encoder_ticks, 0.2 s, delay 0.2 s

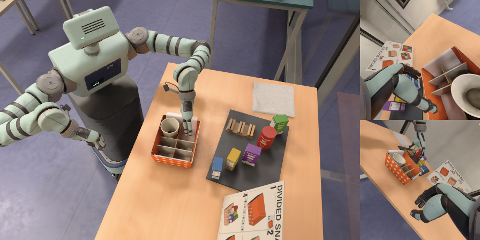R joints 83 89 -31 120 128 -90 43, 496 -220 195, 0 0 -100, 76 64 0, 14, tips 13 26 104, 17 53 105, 4 53 105. L joints 98 57 -48 97 104 -94 55, 621 105 158, 2 1 -100, -83 55 -1, 74, tips 12 4 105, 18 -83 106, 3 -83 105. Torso joints 104. Base. Camera 1060 -276 1023, -45 36 -82, 64 77 -2
2995,3062,1697,3408,3501,1027,2542,14,13,26,104,17,53,105,4,53,105,3158,2696,1501,3148,3227,981,2671,74,12,4,105,18,-83,106,3,-83,105,104,0,0,2048

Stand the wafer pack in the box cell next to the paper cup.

2996,3061,1696,3408,3502,1026,2542,14,13,25,104,17,53,105,4,53,105,3161,2696,1498,3147,3231,975,2672,74,13,4,105,18,-83,106,3,-83,105,104,68,-18,2046
